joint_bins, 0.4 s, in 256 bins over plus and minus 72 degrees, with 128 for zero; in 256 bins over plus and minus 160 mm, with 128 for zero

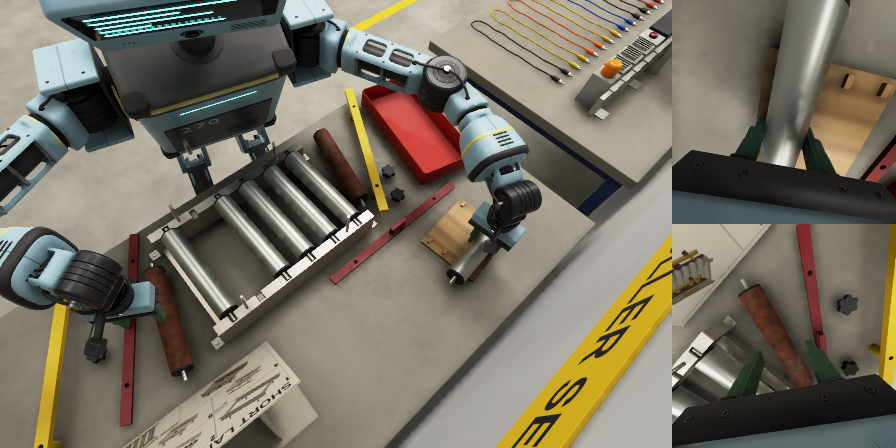R joints 120 56 -83 106 92 -97 -115, 501 -296 929, 0 -1 -100, -26 -97 1, 58. L joints 118 47 -101 53 -84 79 -64, 627 476 824, 1 1 -100, -93 -36 -1, 47. Torso joints 365. Base. Camera 854 -72 1716, -43 24 -87, 44 90 3

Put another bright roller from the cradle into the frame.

128 128 128 128 128 128 128 134 132 130 128 131 128 132 130 85 128 128 128 128
